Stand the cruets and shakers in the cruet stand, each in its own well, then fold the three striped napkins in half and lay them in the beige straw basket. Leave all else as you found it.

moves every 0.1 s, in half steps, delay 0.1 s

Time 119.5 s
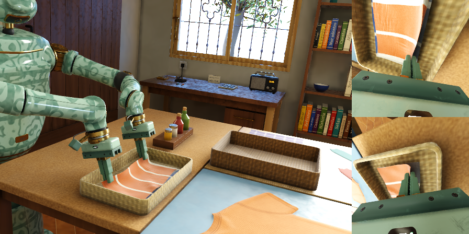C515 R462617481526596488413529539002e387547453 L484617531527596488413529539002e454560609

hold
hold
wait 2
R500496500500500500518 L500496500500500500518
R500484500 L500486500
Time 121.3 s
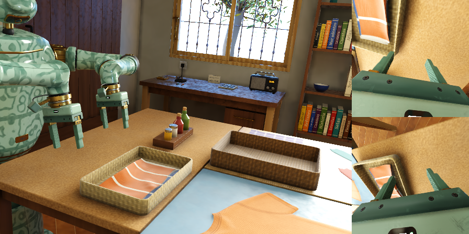C515 R426593491519598492411520540080e370531439 L452593551518598492411520540080e455540628

R462486511501500506500 L468486520
R481494505 L482494511501498504500
hold
hold
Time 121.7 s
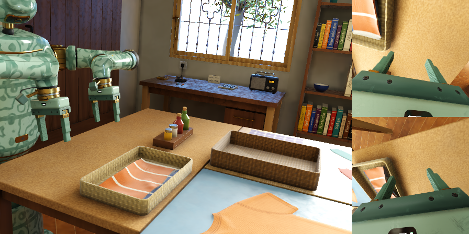C515 R420591493516598493410518540080e369530438 L447591555516598493410518540080e455538630

hold
hold
hold
hold
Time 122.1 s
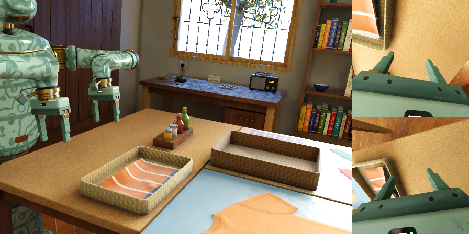C515 R419591493516599493410517540080e369530438 L447591555516599493410517540080e455538630

hold
hold
hold
hold
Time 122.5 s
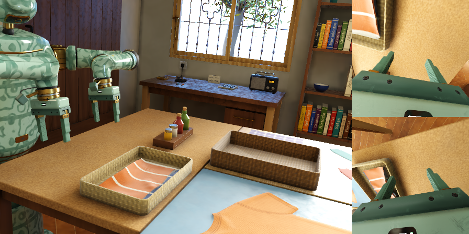C515 R419591493516599493410517540080e369530438 L447591555516599493410517540080e455538630

done
